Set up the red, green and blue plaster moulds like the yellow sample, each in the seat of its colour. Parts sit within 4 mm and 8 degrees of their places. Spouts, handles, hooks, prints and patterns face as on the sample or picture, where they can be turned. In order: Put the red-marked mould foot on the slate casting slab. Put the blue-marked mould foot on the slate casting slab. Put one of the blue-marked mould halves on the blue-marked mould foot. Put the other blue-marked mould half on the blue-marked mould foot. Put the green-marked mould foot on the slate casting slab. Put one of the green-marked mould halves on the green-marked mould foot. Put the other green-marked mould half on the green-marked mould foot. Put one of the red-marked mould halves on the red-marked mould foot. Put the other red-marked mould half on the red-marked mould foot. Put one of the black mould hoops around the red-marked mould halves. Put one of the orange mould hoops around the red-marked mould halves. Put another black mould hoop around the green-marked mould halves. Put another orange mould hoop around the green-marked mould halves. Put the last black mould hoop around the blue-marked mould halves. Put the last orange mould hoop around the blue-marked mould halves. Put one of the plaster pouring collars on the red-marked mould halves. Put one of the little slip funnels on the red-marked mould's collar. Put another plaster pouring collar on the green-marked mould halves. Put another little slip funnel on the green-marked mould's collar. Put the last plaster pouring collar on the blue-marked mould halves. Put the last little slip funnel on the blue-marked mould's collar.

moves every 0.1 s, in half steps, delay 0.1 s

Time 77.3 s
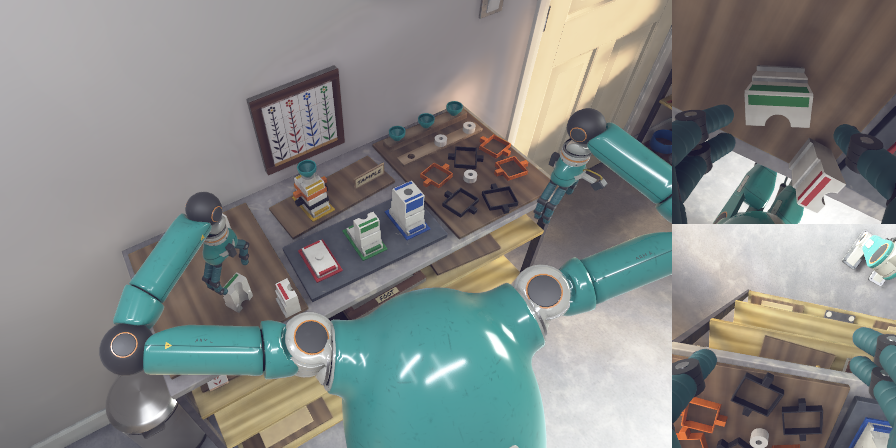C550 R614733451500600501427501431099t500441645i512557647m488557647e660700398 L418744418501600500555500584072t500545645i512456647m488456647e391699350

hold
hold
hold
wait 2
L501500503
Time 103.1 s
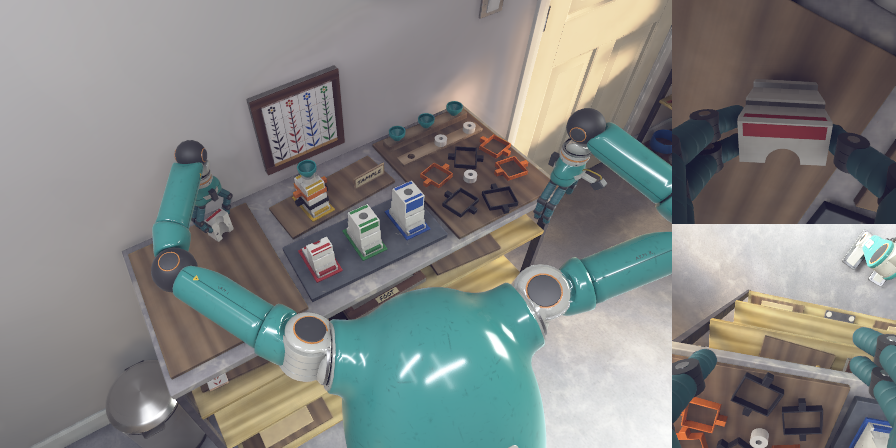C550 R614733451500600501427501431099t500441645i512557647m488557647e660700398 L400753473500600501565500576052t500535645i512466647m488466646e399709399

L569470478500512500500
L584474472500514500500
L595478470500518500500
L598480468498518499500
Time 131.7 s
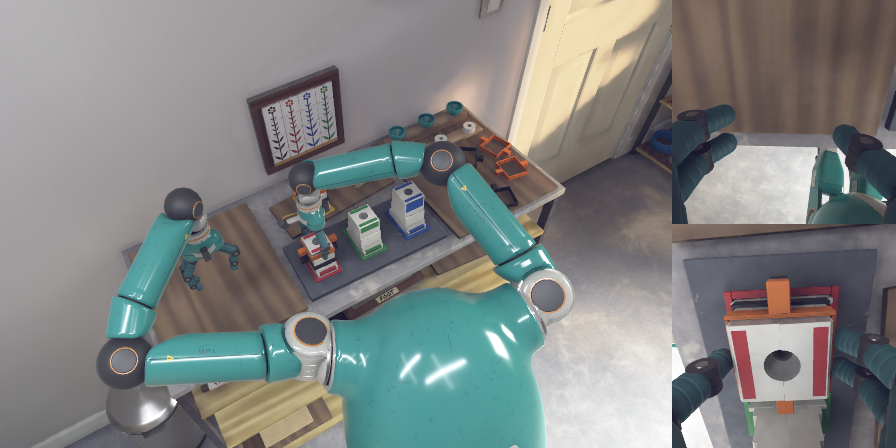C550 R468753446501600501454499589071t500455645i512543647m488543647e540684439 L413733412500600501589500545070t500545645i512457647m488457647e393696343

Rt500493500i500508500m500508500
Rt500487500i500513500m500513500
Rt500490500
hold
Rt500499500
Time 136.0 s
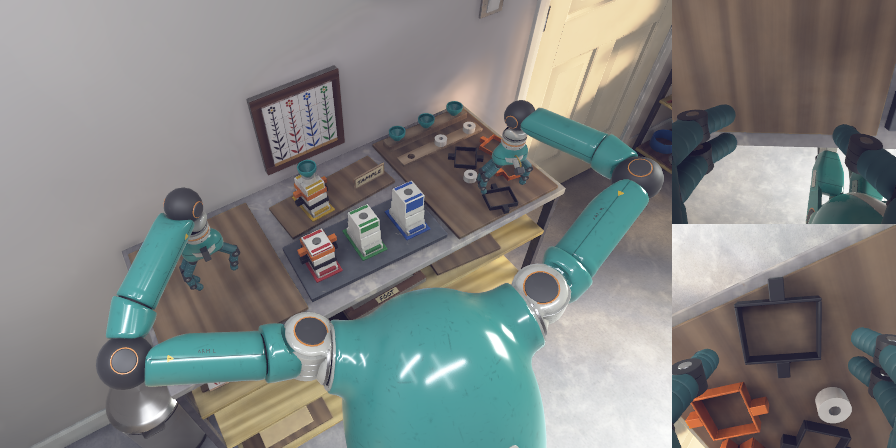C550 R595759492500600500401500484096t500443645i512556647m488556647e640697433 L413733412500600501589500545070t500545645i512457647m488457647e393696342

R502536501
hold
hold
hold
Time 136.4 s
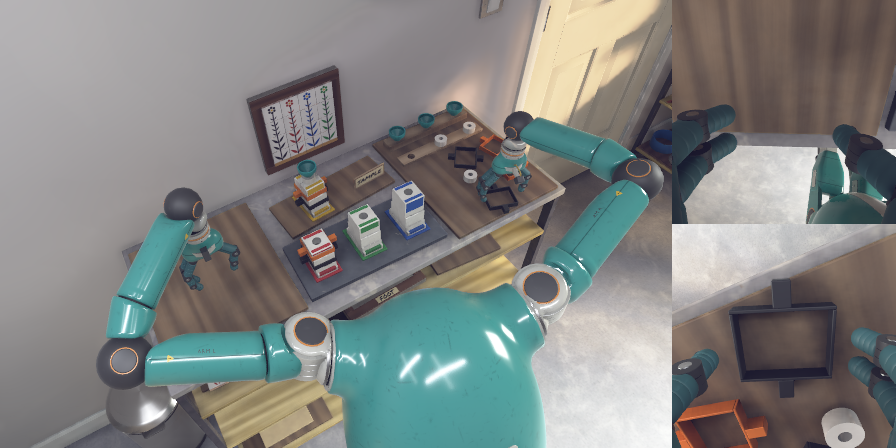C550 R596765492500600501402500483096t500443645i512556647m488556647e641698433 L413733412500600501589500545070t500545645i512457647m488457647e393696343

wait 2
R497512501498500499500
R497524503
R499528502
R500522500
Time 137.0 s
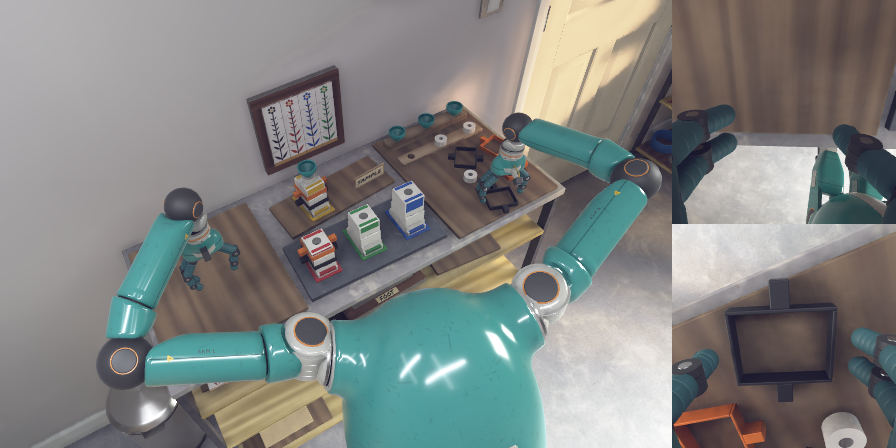C550 R595767493500600500402500483096t500443645i512556647m488556647e640698434 L413733412500600501589500545070t500545645i512457647m488457647e393696343

R500512500
hold
hold
Rt500506500i500496500m500496500
Rt500507500i500495500m500495500
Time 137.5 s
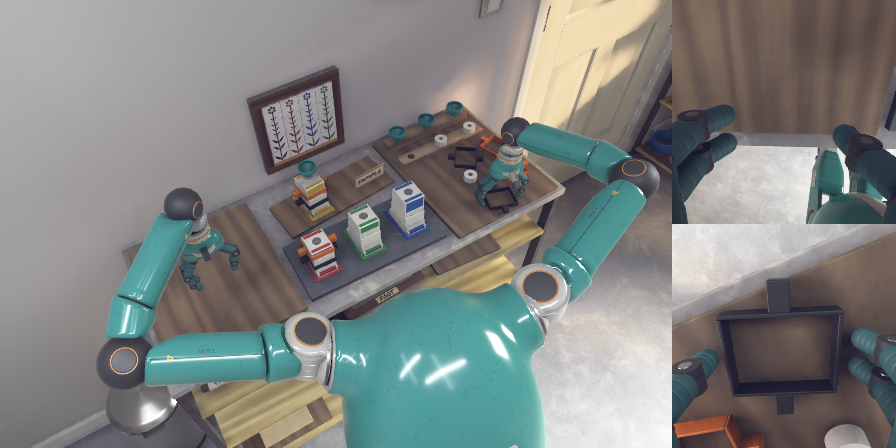C550 R595770493500600500402500483096t500443645i512556647m488556647e640699434 L413733412500600501589500545070t500545645i512457647m488457647e393696343

hold
Rt500502500i500495500m500495500
Ri500495500m500495500
Rt500501500i500495500m500495500
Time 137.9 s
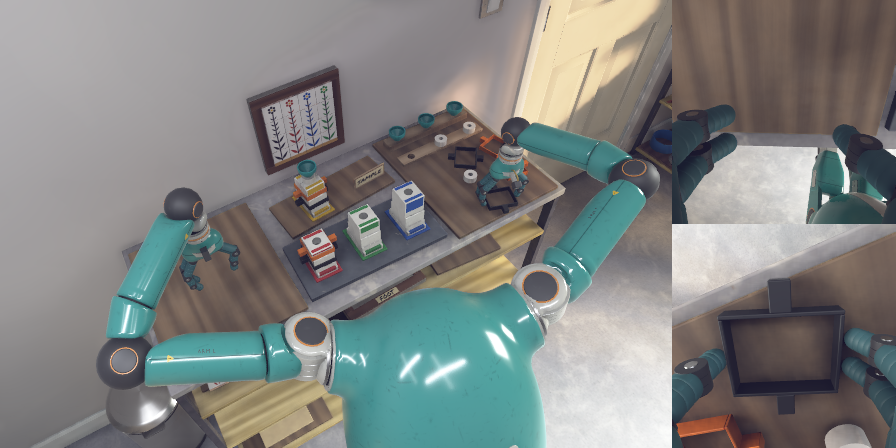C550 R595770493500600500402500483083t500449645i512549647m488549647e640699434 L413733412500600501589500545070t500545645i512457647m488457647e393696343

Rt500502500i500495500m500495500
Rt500503500i500495500m500495500
Rt500499500i500499500m500499500
Rt500509500i500494500m500494500
Rt500520499i500487499m500487499
Rt500528497i500481498m500481498
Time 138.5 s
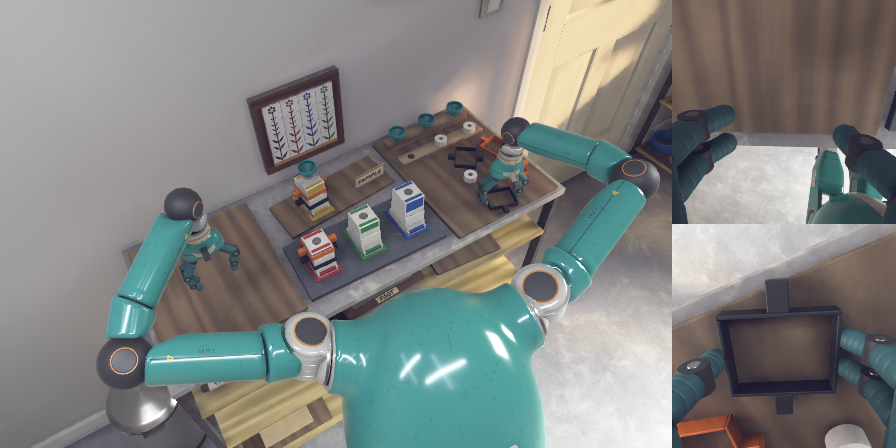C550 R595770493500600500402500483079t500450645i512546647m488546647e640699434 L413733412500600501589500545070t500545645i512457647m488457647e393696343

Rt500526497i500481498m500481498
R500498500t500527497i500478498m500478498
R500496500
R500486500
R498472499500502500500
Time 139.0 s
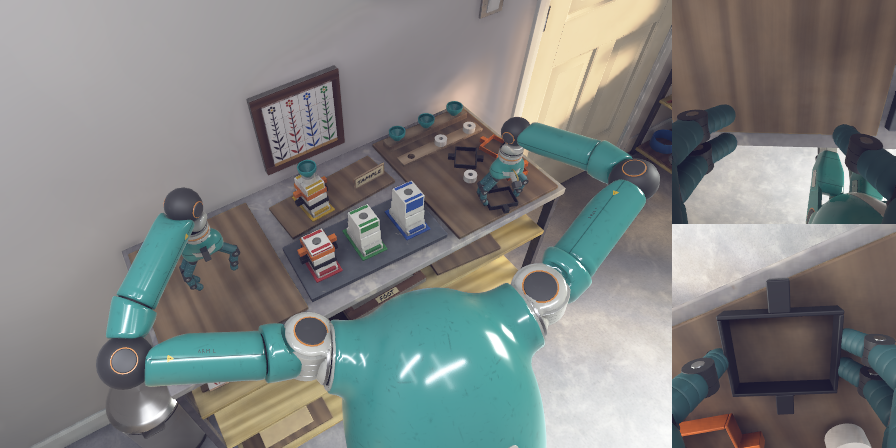C550 R595769493500600500402500483077t500452645i512545647m488545647e640699434 L413733412500600501589500545070t500545645i512457647m488457647e393696343

R494450500500508500500
R490434499500512500500
R485430495500518500500
R477432492500522500500
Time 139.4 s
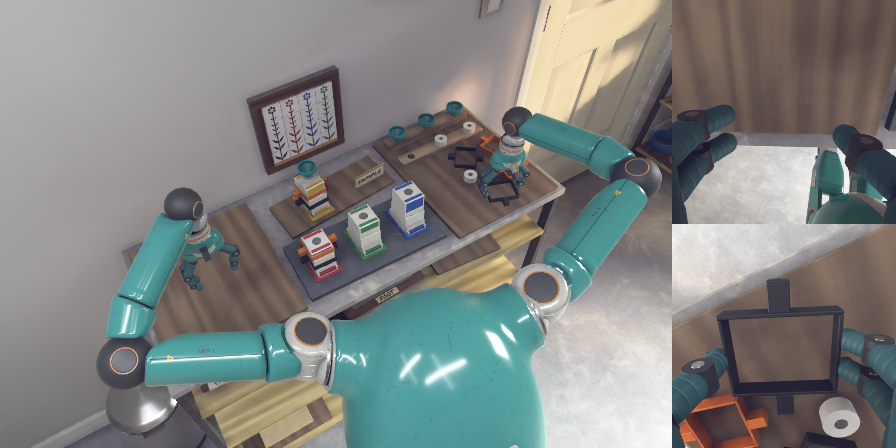C550 R594760492500600500401500487077t500452645i512545647m488545647e640697433 L413733412500600501589500545070t500545645i512457647m488457647e393696343

R469438491498522499500e483474505
R462444489498522499500
R454450486500522500500
R446456483500524500500
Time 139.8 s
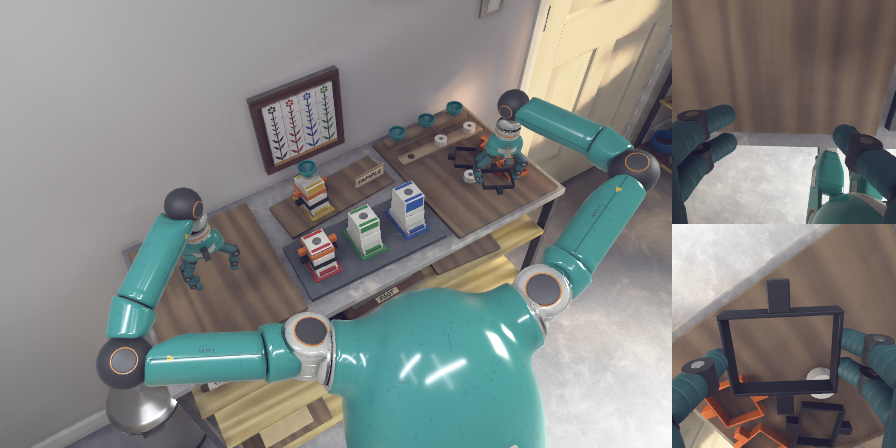C550 R588746490500600500400500504077t500452645i512545647m488545647e637692434 L413733412500600501589500545070t500545645i512457647m488457647e393696342

R437462480500526500500
R429468478500526500500
R422474475500526500500e462476518
R416480473500528500500e455472520
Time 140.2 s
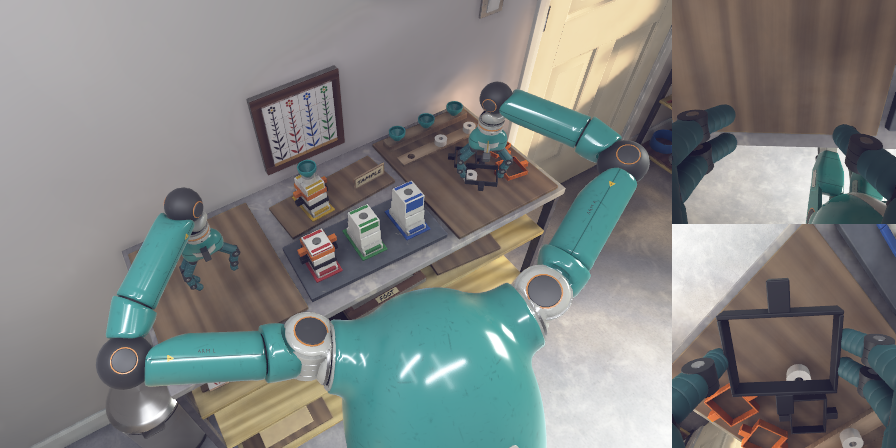C550 R575738486500600500403500522077t500452645i512545647m488545647e631688438 L413733412500600500589500545070t500545645i512457647m488457647e393696343

R408486472500532500500e447474524
R400492470499534502500e440478526
R395494468499536502500e432476525
R395494466500536500500e426476523
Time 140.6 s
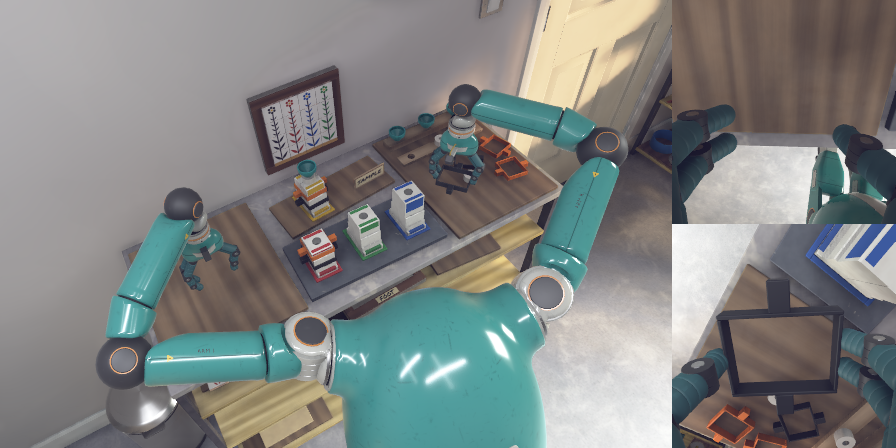C550 R556735480500600500410500544077t500452645i512545647m488545647e620683442 L413733412500600500589500545070t500545645i512457647m488457647e393696342

R395492466500536500500e421474519
R393496467499536502500e418478516
R395496468499536502500e411478511
R395498466500536500500
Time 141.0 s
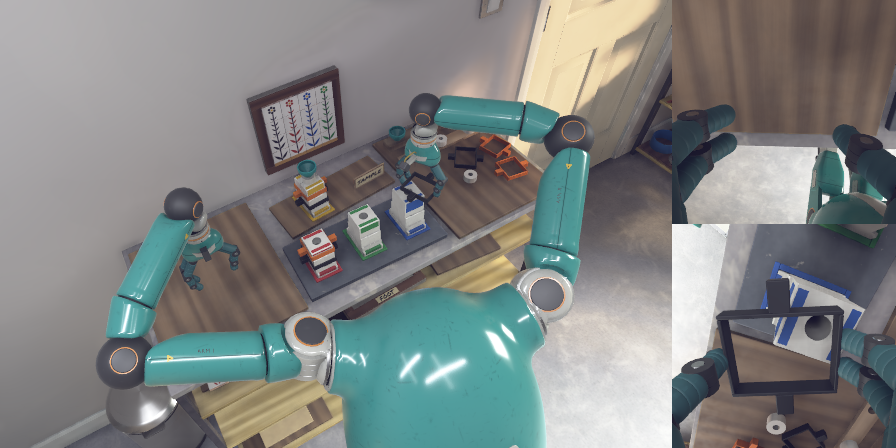C550 R533733473500600500425500566077t500452645i512545647m488545647e602677447 L413733412500600501589500545070t500545645i512457647m488457647e393696343

R397500466502536501500
R401504468501534503500
R414510474499530502500e421492496
R428516477500522500500
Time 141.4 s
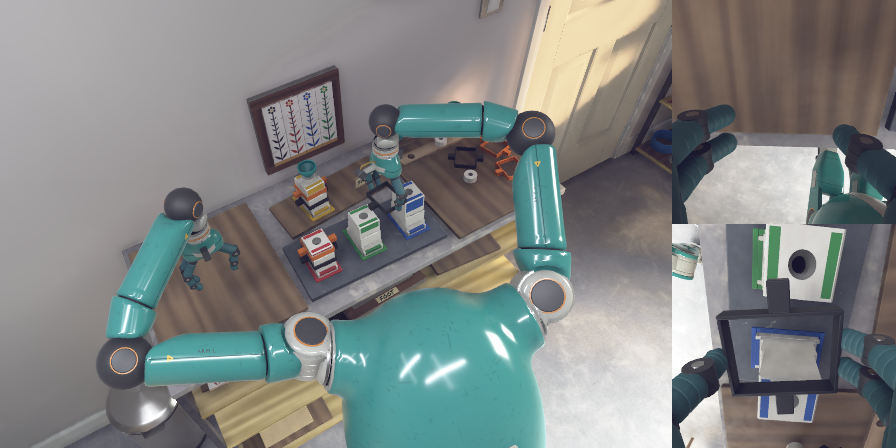C550 R511734465500600500445500583076t500452645i512545647m488545647e583674448 L413733412500600501589500545070t500545645i512457647m488457647e393696343

R448522484500512500500
R467530491
R486528497
R496524499
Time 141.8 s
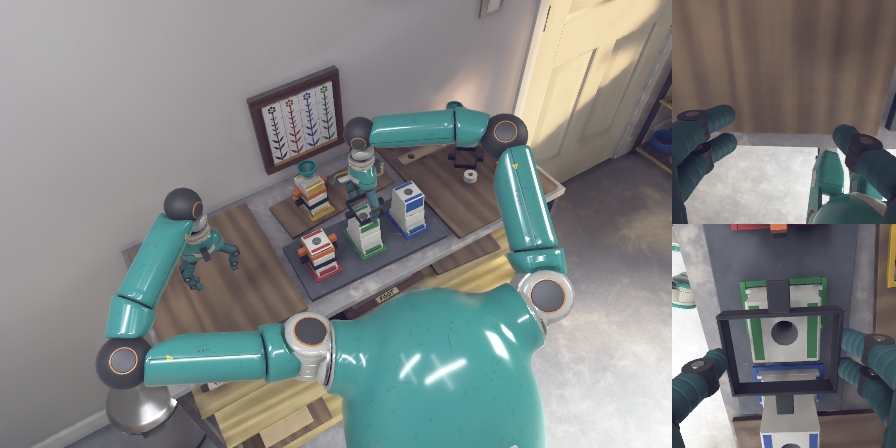C550 R499738462501600500454500589076t500452645i512545647m488545647e571675447 L412733412500600501589500545070t500545645i512457647m488457647e393696342

hold
R501504498
hold
hold
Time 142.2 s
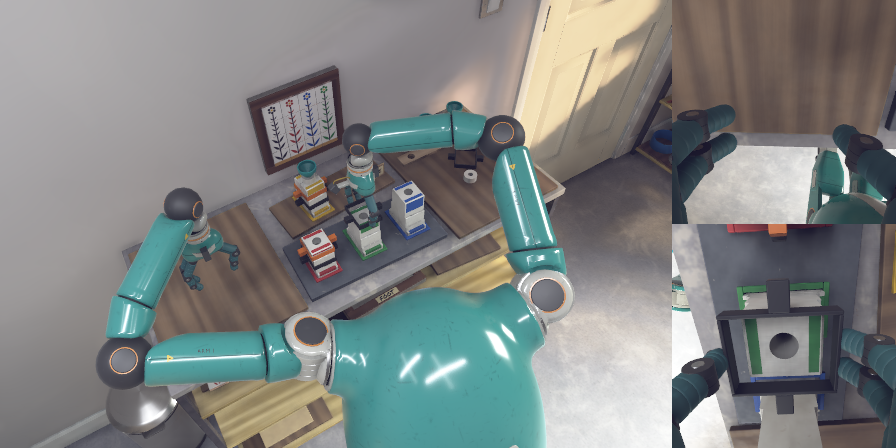C550 R498741461501600500454500589076t500452645i512545647m488545647e571676448 L413733412500600501589500545070t500545645i512457647m488457647e393696342

R501504503
R501506504502502501500
R501508503
R500506500500500500500
R500506500
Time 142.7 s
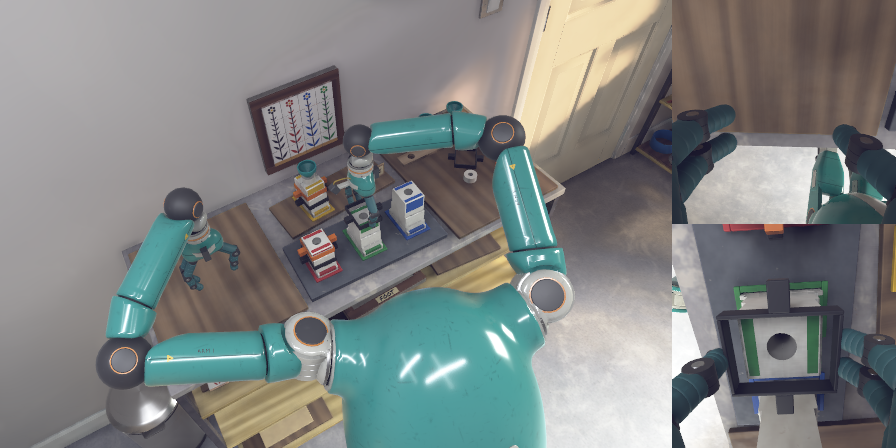C550 R498742462500600501455499589076t500452645i512545647m488545647e571677448 L413733412500600501589500545070t500545645i512457647m488457647e393696342

R500508500
R500512500
R500514500
R500520500
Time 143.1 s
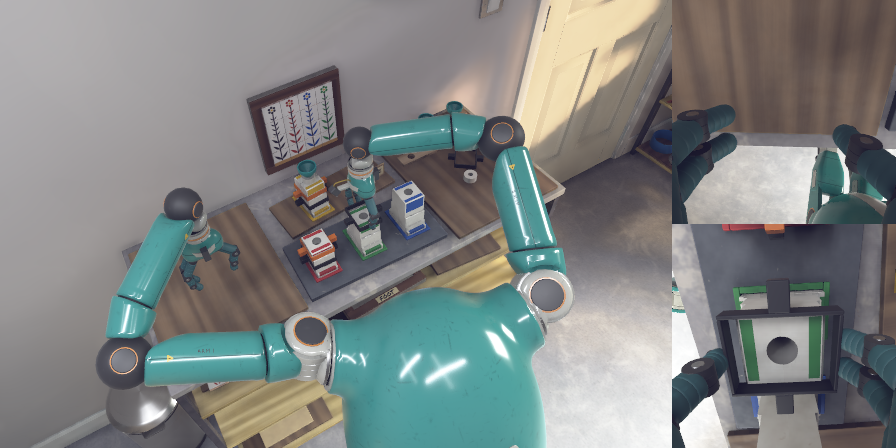C550 R498744462500600500455500589076t500452645i512545647m488545647e571677449 L413733412500600501589500545070t500545645i512457647m488457647e393696342

R502528501e501506503
R502534501e499508504
R500536500e496510505
R500538500
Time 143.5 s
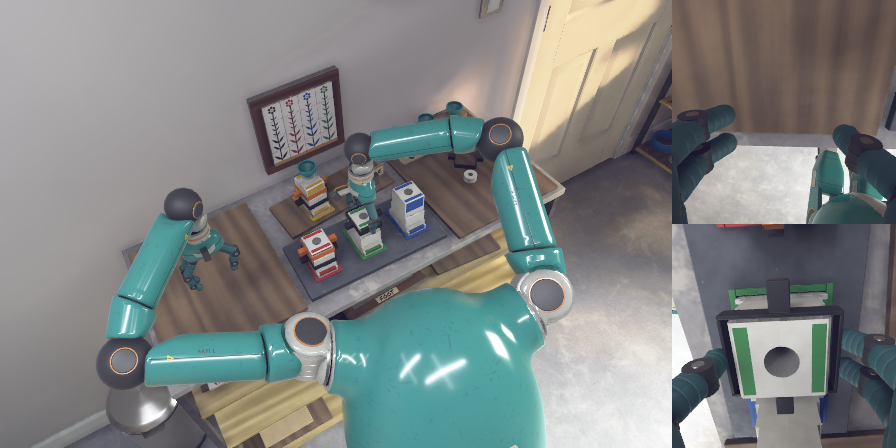C550 R498749462500600501455500589076t500452645i512545647m488545647e571679450 L413733412500600501589500545070t500545645i512457647m488457647e393696343

R502538501
R500538500
R500538500
R500534500500498500500
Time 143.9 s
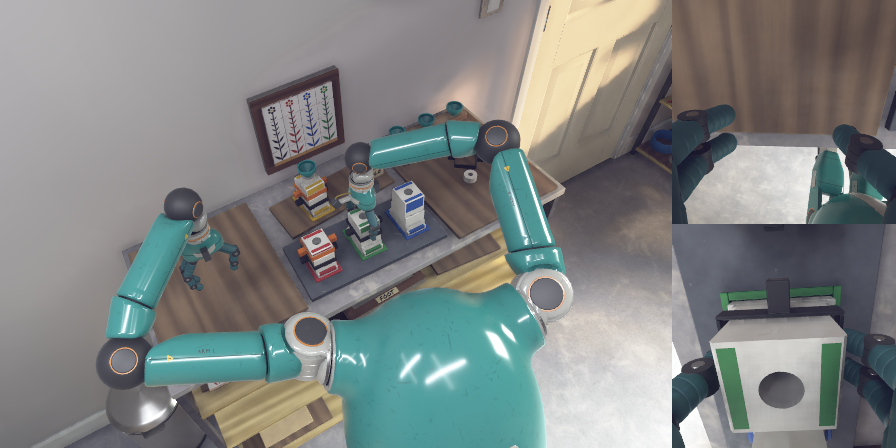C550 R498756462500600500455500589076t500452645i512545647m488545647e570682451 L413733412500600501589500545070t500545645i512457647m488457647e393696342

R500530500
R500526500
R500522500
hold
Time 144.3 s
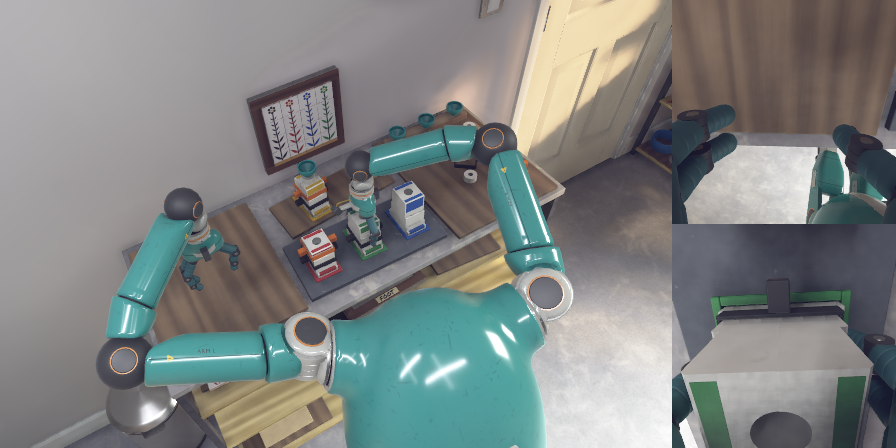C550 R498762462500600500454500589076t500452645i512545647m488545647e570684452 L413733412500600501589500545070t500545645i512457647m488457647e393696342

hold
R500508500
R500500500
R500500500
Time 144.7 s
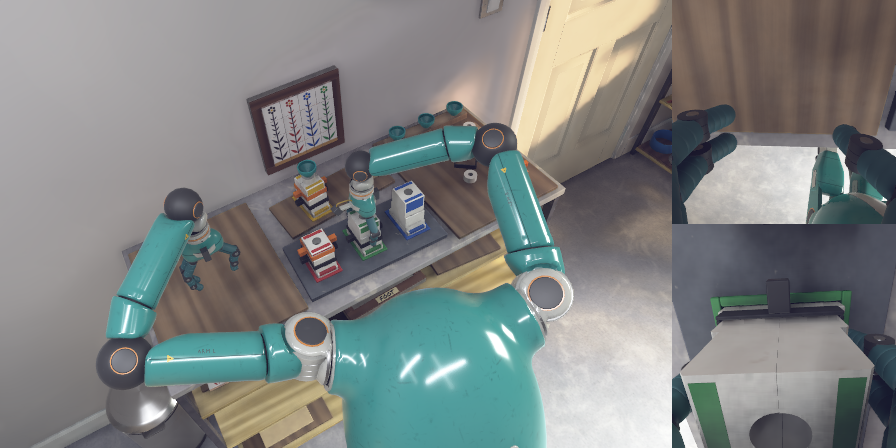C550 R498761462500600500454500589076t500452645i512545647m488545647e570685452 L413733412500600501589500545070t500545645i512457647m488457647e393696342

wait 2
Rt500514499i500489499m500489499
Rt500499500i500499500m500499500
Rt500498500i500501500m500501500
Rt500498500i500503500m500503500
Rt500497500i500504500m500504500
Rt500493500i500508500m500508500
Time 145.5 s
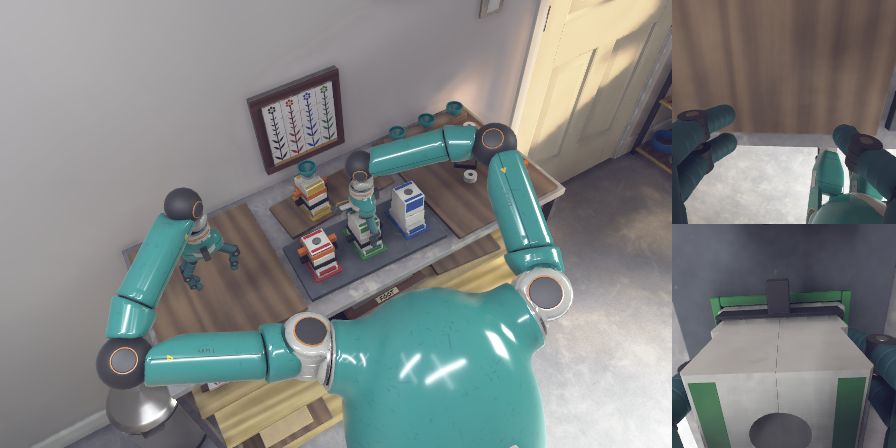C550 R498762462500600500454500589082t500449645i512548647m488548647e570685452 L413733412500600501589500545070t500545645i512457647m488457647e393696342

Rt500494500
Rt500497500
hold
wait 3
R500486500
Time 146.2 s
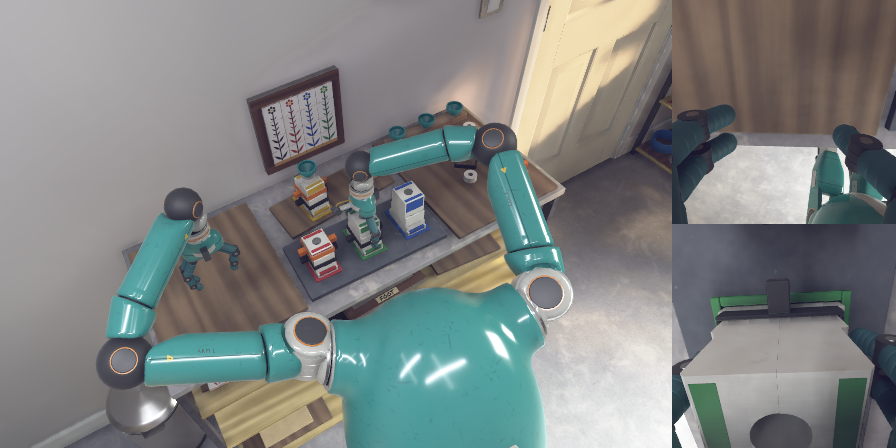C550 R498762462500600500454500589094t500444645i512555647m488555647e570685452 L413733412500600501589500545070t500545645i512457647m488457647e393696342

R500460500e506478489
R500438500e503468484
R500430500
R502436501
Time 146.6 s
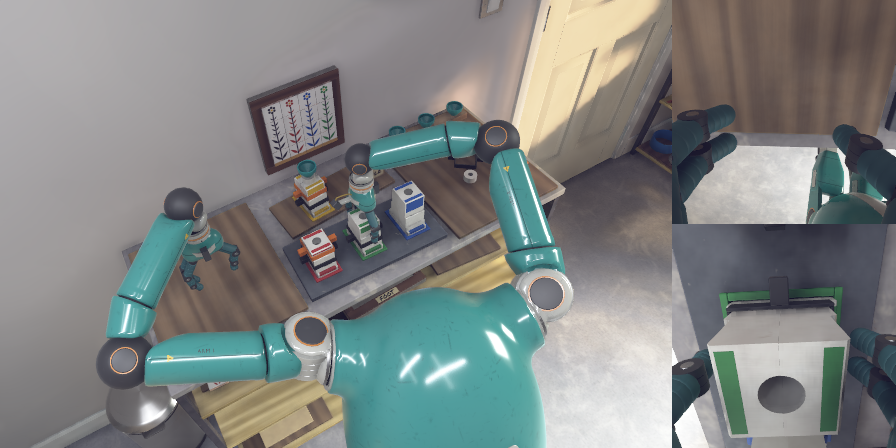C550 R498752462500600501454500589094t500444645i512555647m488555647e571679450 L413733412500600501589500545070t500545645i512457647m488457647e393696342

R504448501
R513456500
R528462499
R544466501e544478490
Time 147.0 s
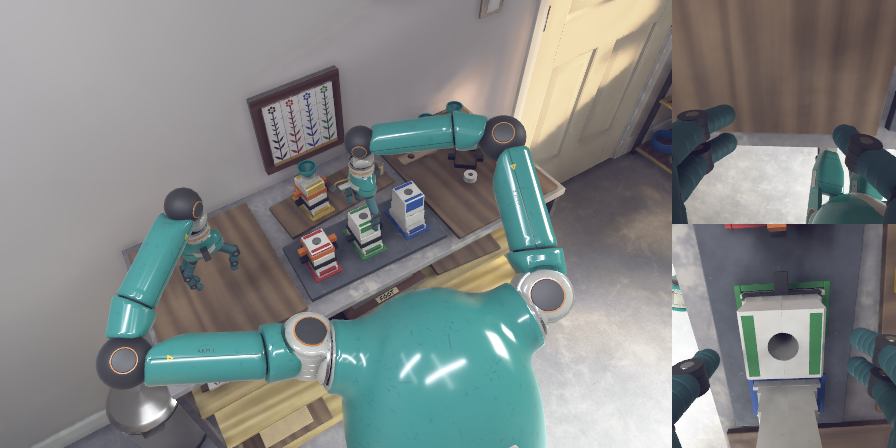C550 R499742462500600500454500589094t500444645i512555647m488555647e572676448 L413733412500600501589500545070t500545645i512457647m488457647e393696342

R561466500
R576464501
R589466501
R597468500e594488480
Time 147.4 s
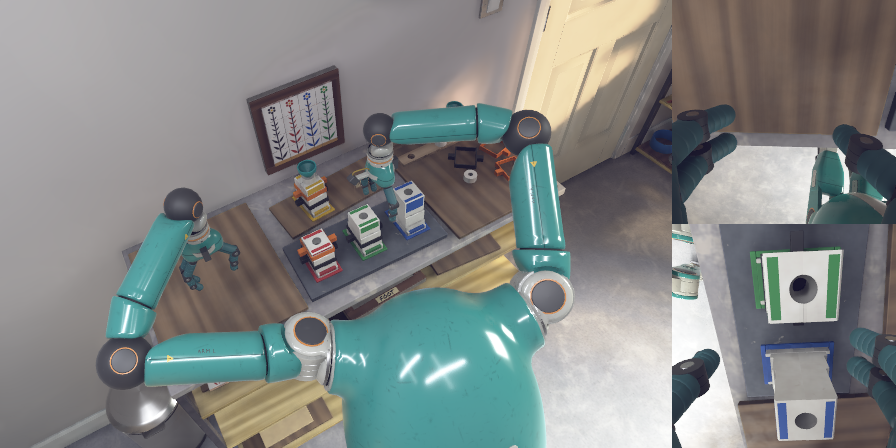C550 R512734462500600501454499589094t500444645i512555647m488555647e585673446 L413733412500600501589500545070t500545645i512457647m488457647e393696342

R602472499e595496478
R600474499500500500500e594516484
R597476500
R590480502
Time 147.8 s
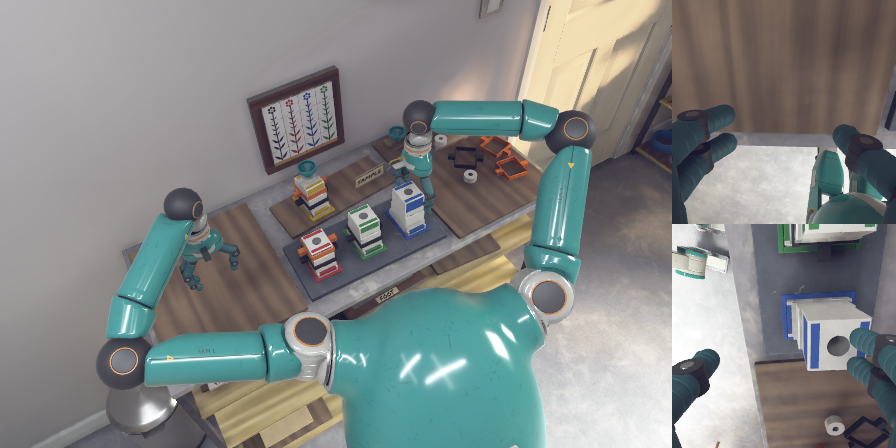C550 R533728462499600501454499589094t500444645i512555647m488555647e606673443 L413733412500600501589500545070t500545645i512457647m488457647e393696342

R578486500
R561492500
R542500500
R525502500
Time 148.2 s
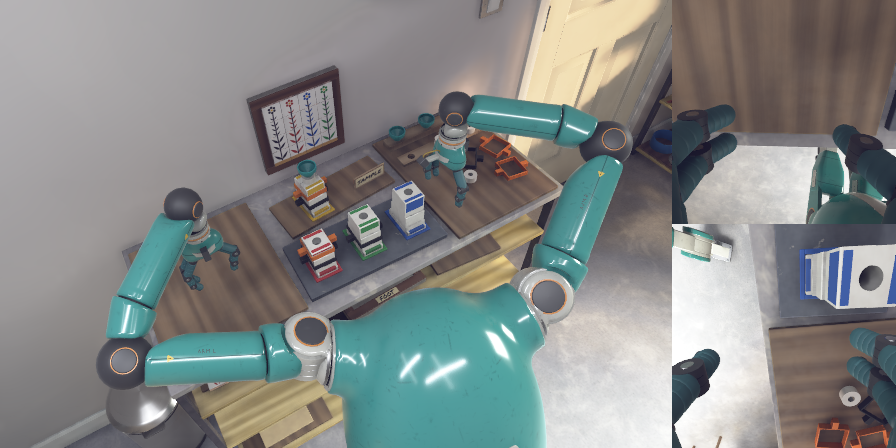C550 R550725462499600501454499589094t500444645i512555647m488555647e621676438 L413733412500600501589500545070t500545645i512457647m488457647e393696342

hold
hold
hold
B500498502
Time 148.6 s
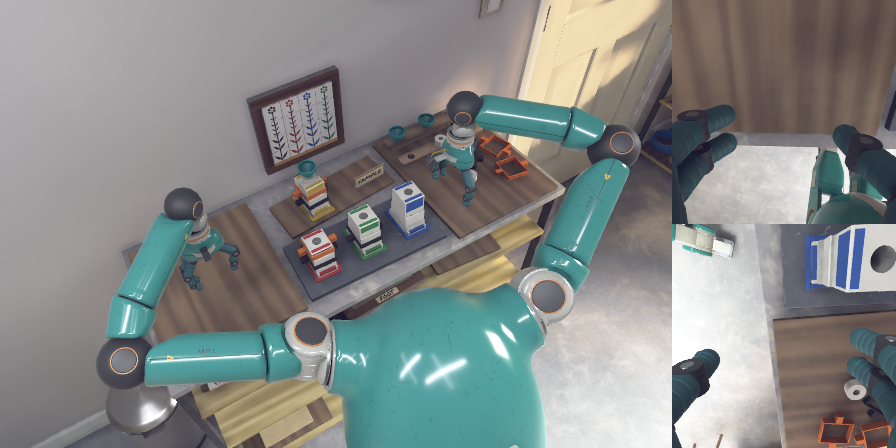C550 R554725462500600501454499589094t500444645i512555647m488555647e623677437 L413733412500600501589500545070t500545645i512457647m488457647e393696342

B500495508
B501490517
B502485527
R502502501 B503480536
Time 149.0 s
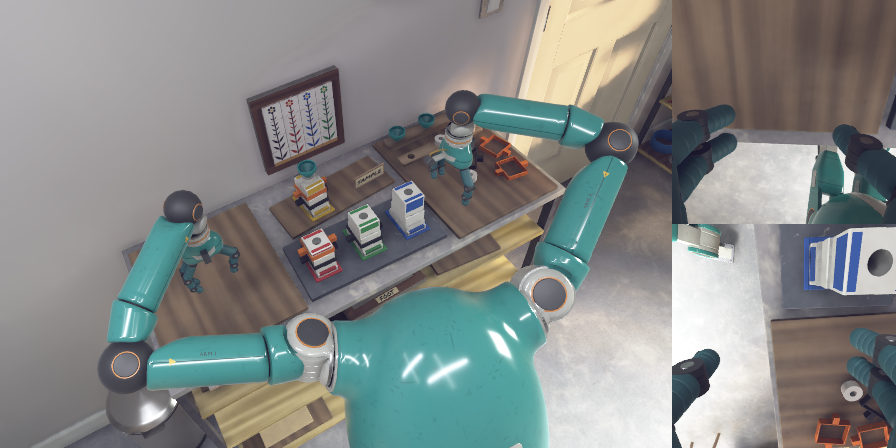C550 R552725463500600501452499588094t500444645i512555647m488555647e623677439 L413733409500600501588500547070t500545645i512457647m488457647e395696340

B503475543
B504472550
B505469555
B505466560
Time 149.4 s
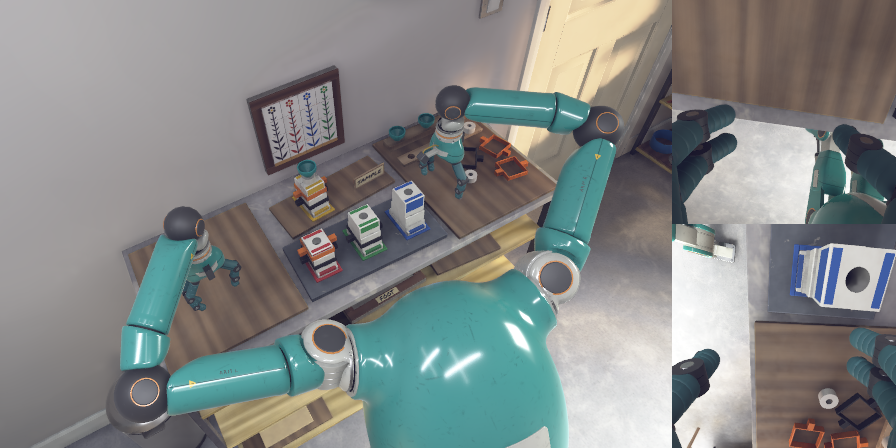C550 R548725468500600501441499581094t500444645i512555647m488555647e620677454 L416733398500600501581500558070t500545645i512457647m488457647e407696326

B505464563
B505463565
B506464565
B506464564
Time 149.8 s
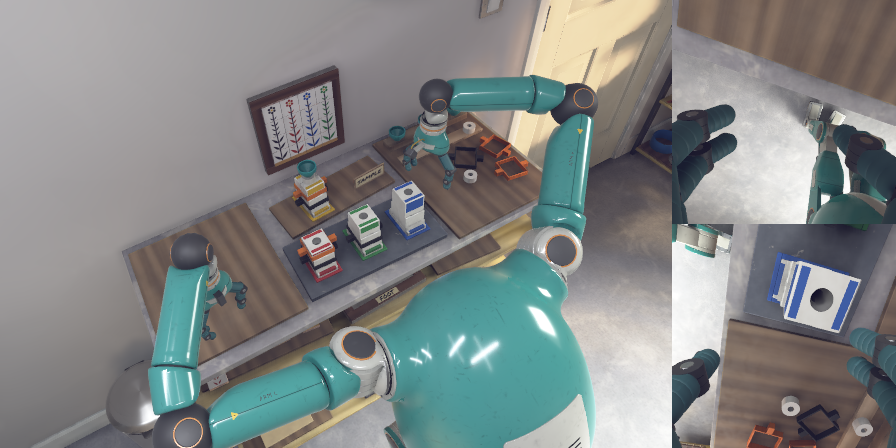C550 R538725476500600501426499567094t500444645i512555647m488555647e611677480 L424733379499600501567500574070t500545645i512457647m488457647e433696306

B505465562
B505467559
B505470554
B504473547
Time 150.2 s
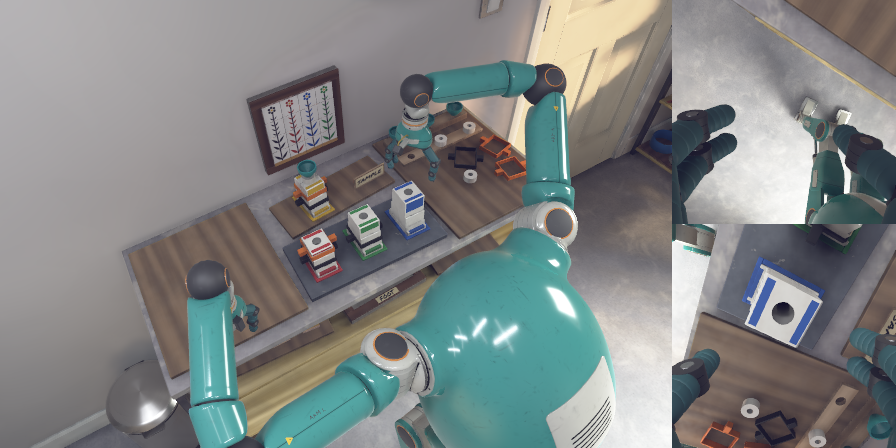C550 R530725480499600501416499554094t500444645i512555647m488555647e603677493 L433733366499600500555500584070t500545645i512457647m488457647e451696297

B503477540
B502482533
B501487525
B501492515
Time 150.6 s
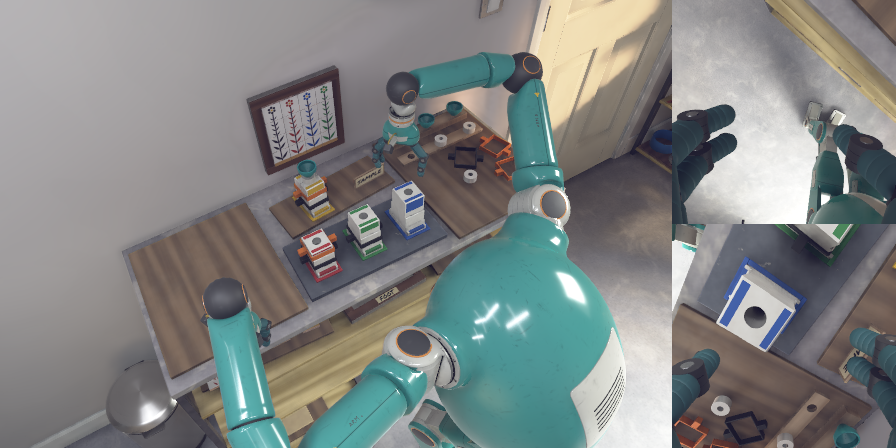C550 R523725483499600500410499543094t500444645i512555647m488555647e593677505 L441733358499600500544500590070t500545645i512457647m488457647e468696291

B501496506
hold
hold
hold
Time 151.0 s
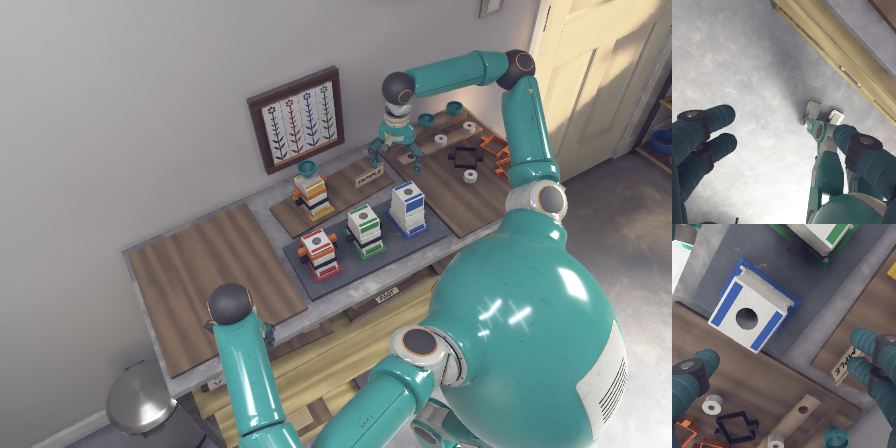C550 R521725483499600500408499540094t500444645i512555647m488555647e591677507 L443733356499600500541500591070t500545645i512457647m488457647e471696290

hold
hold
R507488505t500505500i500496500m500496500
R513476511500502500500t500507500i500497500m500497500
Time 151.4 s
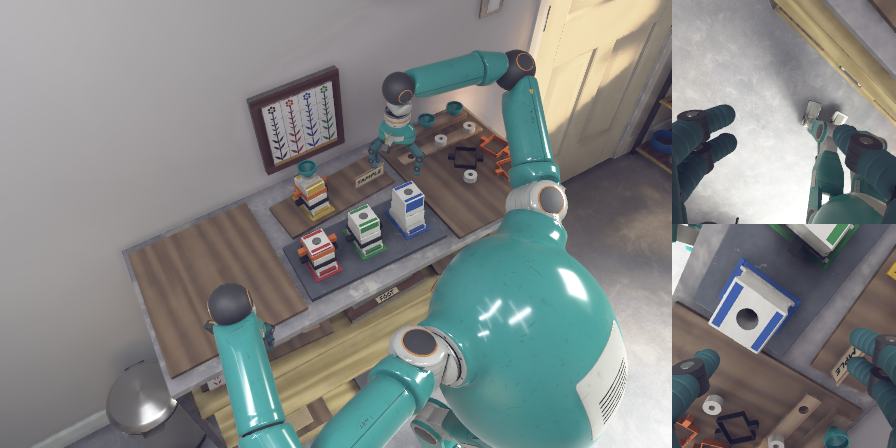C550 R521725483499600501408499540094t500444645i512555647m488555647e591677507 L443733356499600500541500591070t500545645i512457647m488457647e471696290

R528480523500510500500t500515501i500491501m500491501
R542494532500520500500t500501500i500498500m500498500
R552506539500528500500t500508500i500492500m500492500
R553514542500534500500t500495500i500501500m500501500
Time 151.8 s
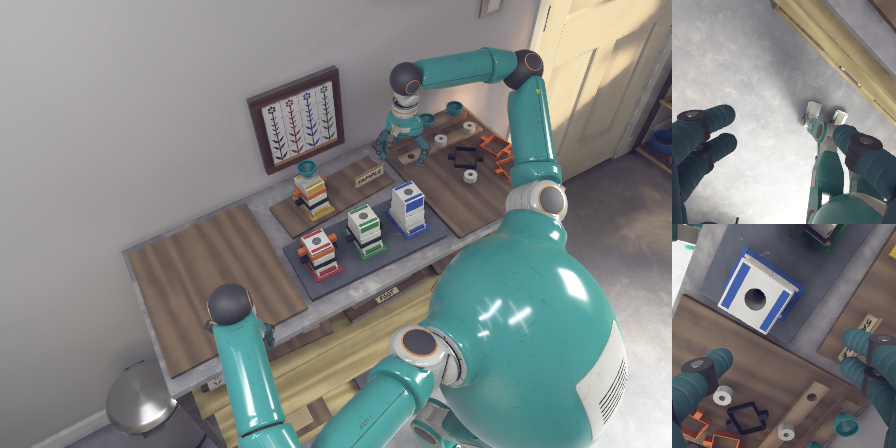C550 R527722488499600501412499547078t500454646i512549647m488549647e597678508 L443733356499600500541500591070t500545645i512457647m488457647e471696290

R553518542501536498500t500496500
R552518539501536498500
R552520539500538500500
R552522539500538500500
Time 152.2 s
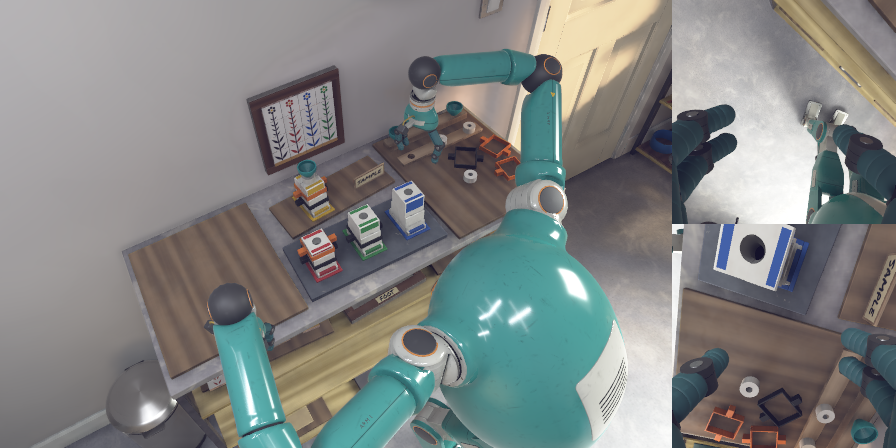C550 R538725497499600501427499568082t500450646i512549647m488549647e610684509 L443733356499600500541500591070t500545645i512457647m488457647e471696290

R552522539500536500500
R549524541500536500500
R549524541500536500500
R550524539501538498500
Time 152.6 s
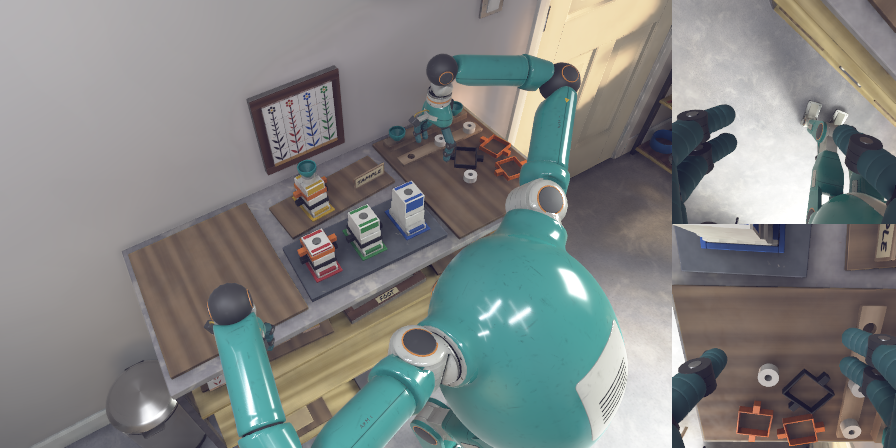C550 R549730505499600501448499586083t500449646i512550647m488549647e622690509 L443733356499600500541500591070t500545645i512457647m488457647e471696290

R550524539501538498500
R550524539500536500500
R552524539500536500500
R552524539500536500500
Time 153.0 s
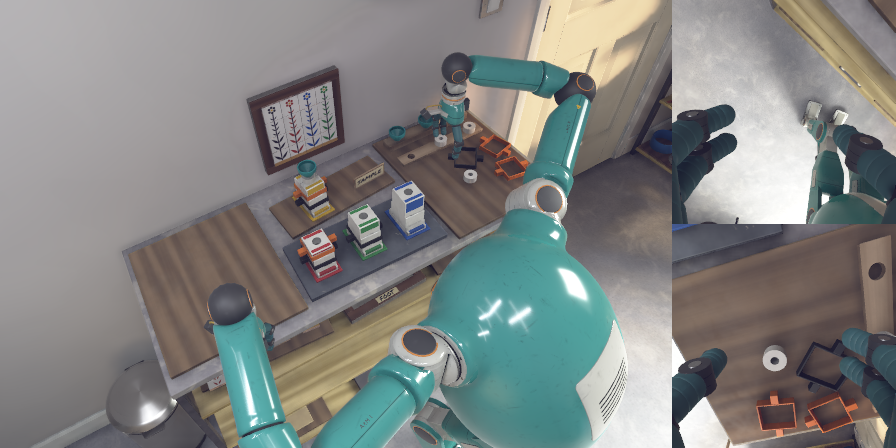C550 R561736515499600501477499597083t500449646i512550647m488549647e634697505 L443733356499600500541500591070t500545645i512457647m488457647e471696290

R550524539500536500500
R550524539500536500500
R550522539501538498500e530528487
R550524539501538498500e529524485
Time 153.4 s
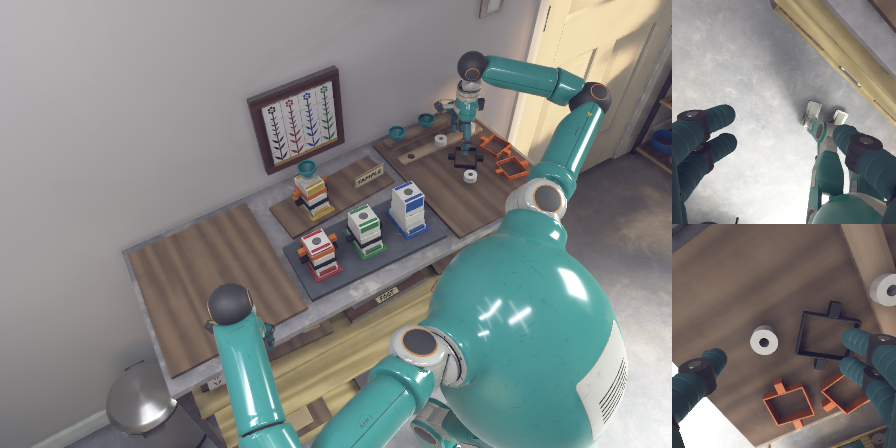C550 R571741522499600500501500600083t500449646i512550647m488550647e641701502 L443733356499600500541500591070t500545645i512457647m488457647e471696290

R548524540500536500500e529520483
R552526539500536500500
R550524539502536501500
R550526539501538498500
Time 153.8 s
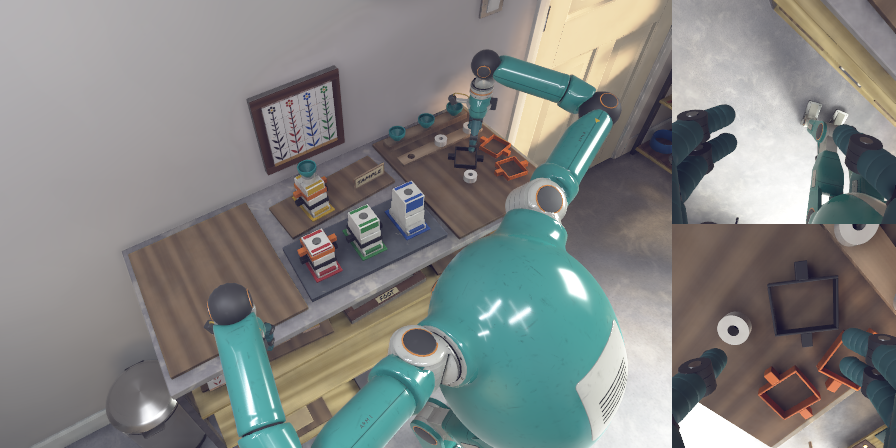C550 R582746531500600500529500596083t500449646i512550647m488550647e647706499 L443733356499600500541500591070t500545645i512457647m488457647e471696290

R548528538501536498500
R549530536502536501500
R549530536502536501500e518516485
R549532536500536500500
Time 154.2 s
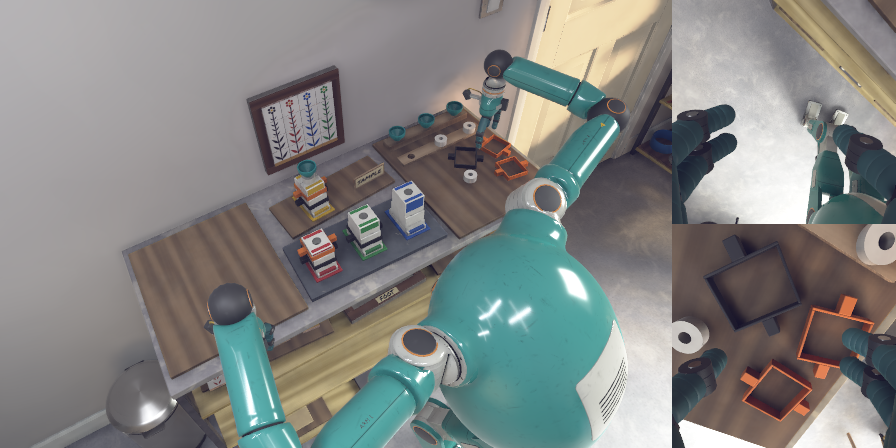C550 R594753540500600501557500582083t500449646i512550647m488550647e652709495 L443733356499600500541500591070t500545645i512457647m488457647e471696290

R543536534500532500500
R538540530501526498500
R526540522
R515536512502504501500
